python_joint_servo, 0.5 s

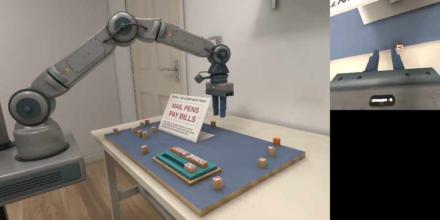R joints 13 49 -8 65 7 67 -18, 681 -185 85, 1 1 -100, 5 100 1, 29. Torso joints 421. Base. Camera 108 -812 299, 46 86 -22, 87 -48 -7
arm.servo_j([0.220, 0.858, -0.140, 1.126, 0.124, 1.161, -0.313])
arm.gripper.move(0.029)
torso.move(0.421)
base.move(0.000, 0.000, 0.000)

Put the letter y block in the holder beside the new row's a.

arm.servo_j([0.142, 0.840, -0.161, 1.211, 0.142, 1.101, -0.151])
